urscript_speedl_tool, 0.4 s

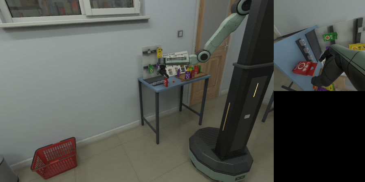R 269 498 1400, 56 79 26, -43 0 91, 44, tips 19 12 149, 19 99 151, 8 52 90, -13 48 79. Base. Camera 622, -3 43 90, 100 8 0

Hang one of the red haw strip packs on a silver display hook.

speedl(in_tool([0.022, -0.004, 0.034, 0.05, 0.00, 0.07]), a=5)
rq_move(156)
set_thumb([0.000, 0.000, 0.000])
set_index([0.000, 0.000, 0.000])
set_middle([0.000, 0.000, 0.000])
set_ring([0.000, 0.000, 0.000])
set_base([0.000, 0.000, 0.000])
